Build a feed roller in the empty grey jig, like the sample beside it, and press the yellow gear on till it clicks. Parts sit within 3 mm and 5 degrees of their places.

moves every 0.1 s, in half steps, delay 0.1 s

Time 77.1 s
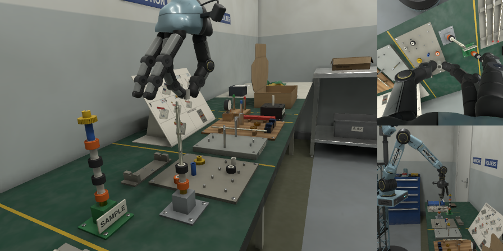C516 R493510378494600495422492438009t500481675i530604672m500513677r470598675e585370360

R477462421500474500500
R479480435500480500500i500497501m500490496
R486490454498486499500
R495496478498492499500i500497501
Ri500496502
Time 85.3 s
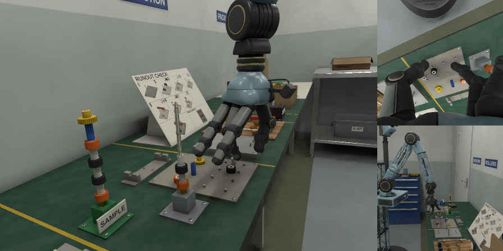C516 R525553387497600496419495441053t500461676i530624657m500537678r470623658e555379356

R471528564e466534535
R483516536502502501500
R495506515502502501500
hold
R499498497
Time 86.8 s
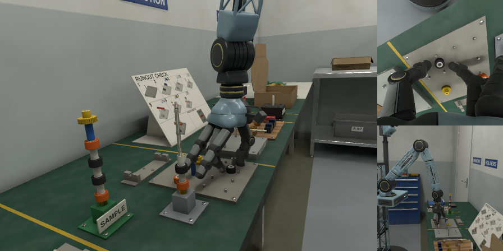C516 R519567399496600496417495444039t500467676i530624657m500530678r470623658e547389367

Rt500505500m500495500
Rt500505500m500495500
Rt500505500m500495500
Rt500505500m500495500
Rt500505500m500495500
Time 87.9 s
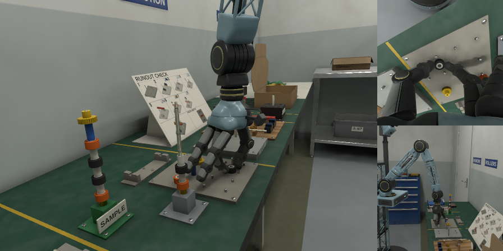C516 R519568399497600497417495444022t500475675i530621660m500520678r470618663e546390368

R498456499499498502500i500492506r500495503
R498432495500490500500i500492505r500499501
R493420490500478500500i500492505r500501499
R487414485500462500500t500508498i500492505e537450442
R483414479500450500500i500492505
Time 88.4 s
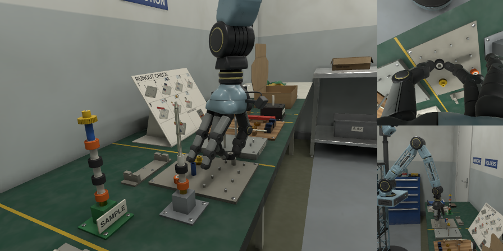C516 R518556398496600497422495438021t500475675i530608669m500520677r470606672e552382360

R480414477500444500500i500492505
R480414476498442499500i500493504
R480414477498442499500
R477414474500442500500
R471418467501444498500
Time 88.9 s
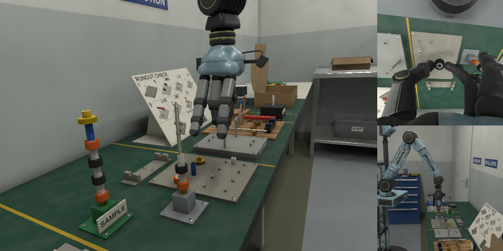C516 R514533393498600495461494408021t500475676i530598675m500520677r470603674e565371347

R467420461501444498500
R456426451498442499500
R450432442498442499500
R441438431498444499500
R438444425500444500500
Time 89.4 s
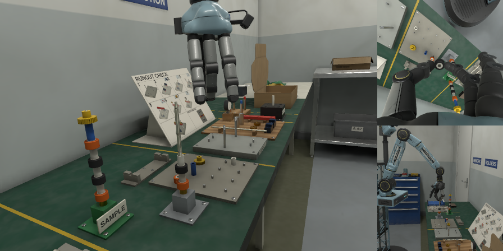C516 R504513381501600495512495401021t500475676i530597676m500520677r470603674e574365337

R438450425500448500500
R445456433498454499500
R456468451498466499500e495500482
R472480470497478501500e495500487
R487490485
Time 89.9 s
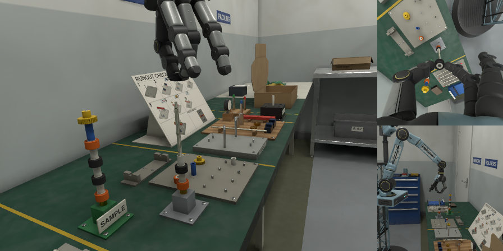C516 R489500363504600496554495416021t500475676i530597676m500520677r470603674e574364330

R497496497
R502500501500500500500
hold
hold
R500500500
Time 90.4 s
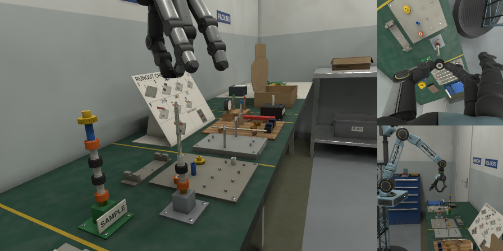C516 R488499362503600495556494418021t500475676i530597676m500520677r470603674e574364330

hold
hold
R500520500
R501540503
R501550503
R499546502
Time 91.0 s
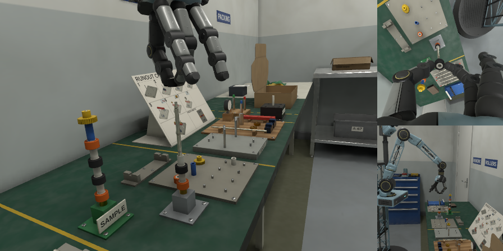C516 R488506362504600495556494417021t500475676i530597676m500520677r470603674e571365332

R500540500
R500536500499500502500
R502538501494500508500
R504548500490500517500
R505560502485500524500
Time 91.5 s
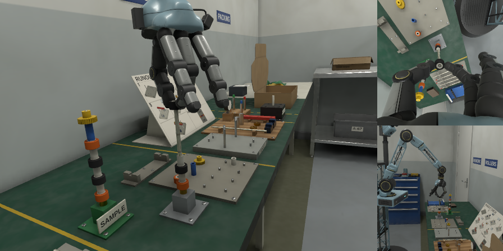C516 R489517362498600492556494418021t500475676i530597676m500520677r470603674e567367337

R505564502483500527500e502514554
R505552504485500524500e502514549
R503536503490500517500e503512541
R502526501492500512500e510512546
R504524502493500510500e517514558
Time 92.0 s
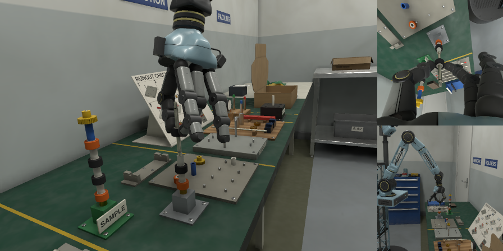C516 R489528362482597481557495418021t500475676i530597676m500520677r470603674e568370346

R503524503493500510500e524518568
R502524501493500510500e528522574
R503526499493500510500e531528580
R502528501492500512500e535534587
R502526501492500514500e536538585
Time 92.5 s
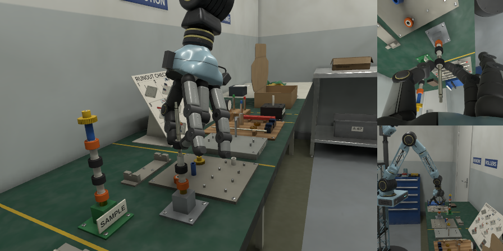C516 R489535362474594476558495418021t500476676i530597676m500520677r470603674e573375363

R500516500e523526555
R500506500497500503500e512512523
Re502504505
hold
Rt500505498m500493498r500504498
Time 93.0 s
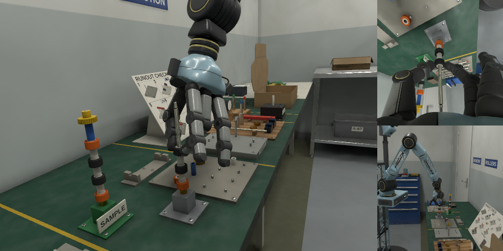C516 R489537362470591472558495419021t500476676i530597676m500520677r470603674e578380374

R501502498t500502500m500498500r500501499
Rt500499500m500501500r500499500e504504511
R500504500r500499501
R504504506t500499500r500496502e508506512
R513508519502504496500t500499500m500501500e509506509
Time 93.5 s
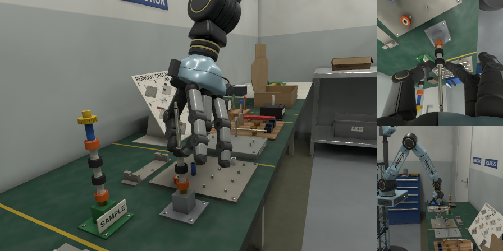C516 R489538363470591472558495419024t500474676i530597676m500522678r470603673e578380376

R529514537504508491500t500496500i500505497m500505500r500504497e513504510
R548522564507512485500t500493500i500513492m500509500r500514492e515506516
R562530586508516482500t500493500i500517490r500516490e518510524
R570536598509518480500i500518488r500516489e508510517
R571538601510520478500t500498500i500514489r500512491e489506504
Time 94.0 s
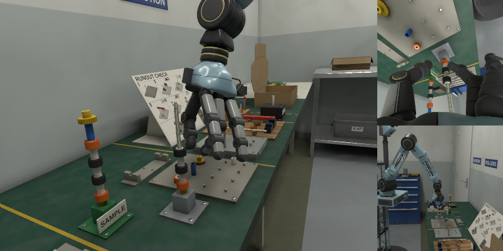C516 R500543377477595479549493413038t500468676i530611668m500529678r470614666e582382380

R569540600512520475500i500510492m500501500
R570540598510522474500r500505496
R567540594510522474500i500503497r500503497
R560536585509520476500i500501499
R543526564507514481500r500502498
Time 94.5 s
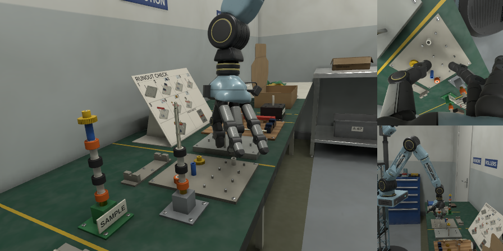C516 R518554403495599489531491405041t500467676i530623658m500531678r470623659e577386383

R527518541504510486500r500504496
R515508520
hold
hold
hold
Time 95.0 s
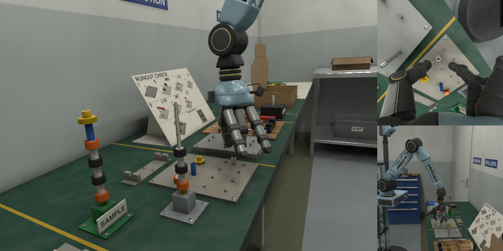C516 R523557410502600491525491403041t500467676i530625657m500531678r470622659e573389385

hold
hold
hold
R500512500t500502500m500498500r500503497
R500526500t500505500m500496500
R499538502t500505500m500496500
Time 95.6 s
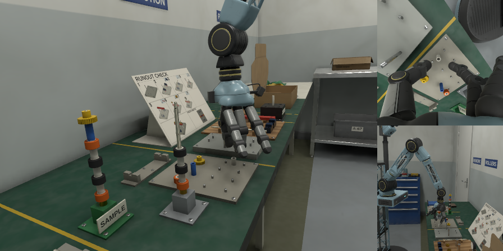C516 R523558410502600492525491403040t500467676i530625657m500530678r470622660e572389385

R499540502t500505500m500496500
R500536500t500505500m500496500
R501528498t500505500m500496500
R500514500t500505500m500496500
R500504500t500505500m500496500
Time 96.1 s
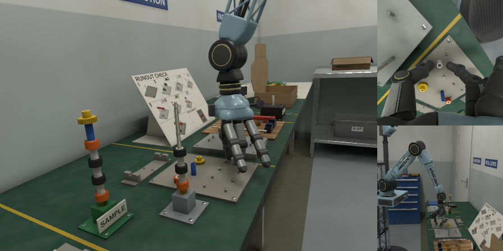C516 R523567411502600491525491403027t500474676i530625657m500524678r470621660e568395389

Rt500505500m500496500
Rt500505500m500496500
Rt500505500m500496500
Rt500505500m500496500
Rt500505500m500496500
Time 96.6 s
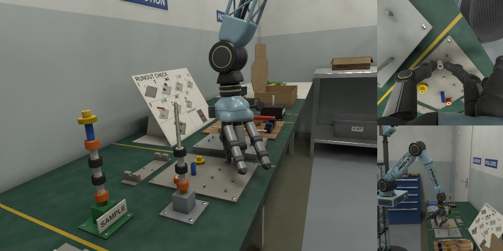C516 R523568411502600492525491403013t500482676i530625657m500518678r470621660e568395390

Rt500501500m500499500
Rt500503499i500498502m500495498r500502498
Rt500505497i500493506m500490496r500499501
R500496500t500507496i500493506m500488495r500495504
R500476500t500507497i500492506r500493506
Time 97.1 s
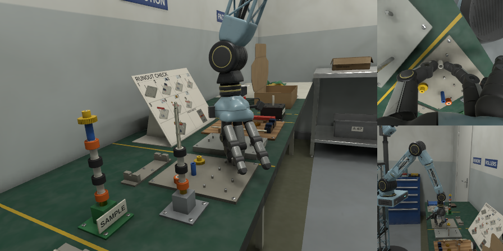C516 R523568411502600492525491403010t500484676i530623659m500517678r470620661e568395390

R497450497i500492506r500492506
R488424483500496500500i500492506m500489496r500493505e519450449
R476410467500492500500i500492505r500495503e518442436
R461400447500488500500i500492505r500499501
R451398434500486500500i500492505
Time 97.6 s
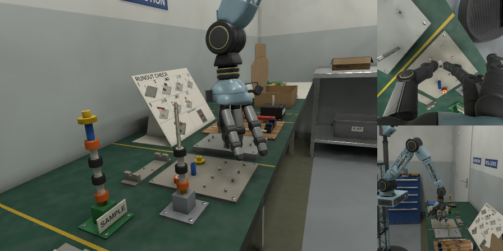C516 R521553407502600492527492404009t500484675i530610668m500516677r470607671e572386380

R446398425500482500500i500492505r500503498
R444400421498482499500
R443404423498484499500
R441408422498484499500
R440414420498482499500
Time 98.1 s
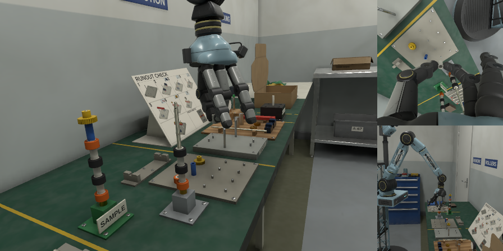C516 R506525387503600493542492409009t500484675i530600675m500516677r470605672e577371357

R439420417498484499500
R440428420498484499500
R443436423498486499500
R455450440497488501500
R471466458499492502500
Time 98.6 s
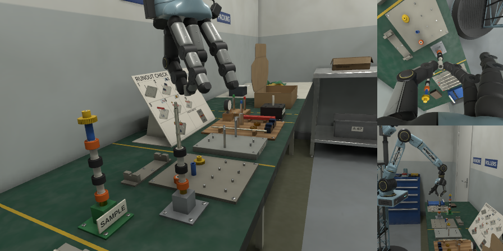C516 R492507368505600493553492416009t500484675i530600675m500516677r470605672e577367346

R485484480
hold
R499502502498500499500
hold
hold
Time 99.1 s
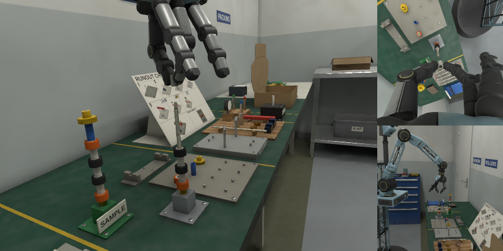C516 R488503362505600493556492418009t500484675i530600675m500516677r470605672e577366344

hold
hold
R499516502
R498534504
R498540504
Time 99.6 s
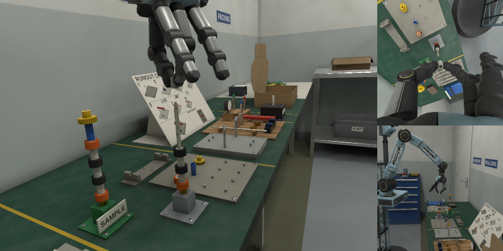C516 R488505362505600493556492418009t500484675i530600675m500516677r470605672e576367345

R498534504
R500532500
R502536501
R500548500
R501560498
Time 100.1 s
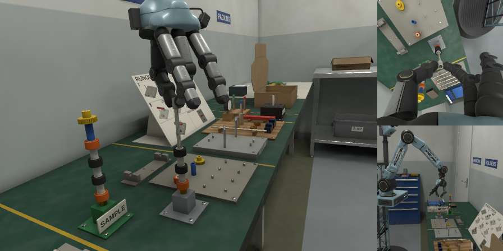C516 R488515363505600493556491418009t500484675i530600675m500516677r470605672e572370350

R501568498
R500566500
R500556500
R501546498e473516510
R503526499
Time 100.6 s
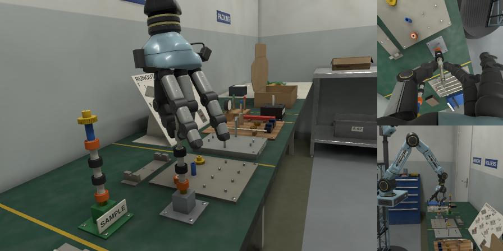C516 R488531363505600493556491418009t500484675i530600675m500516677r470605672e563376357

hold
hold
R500500500
hold
hold
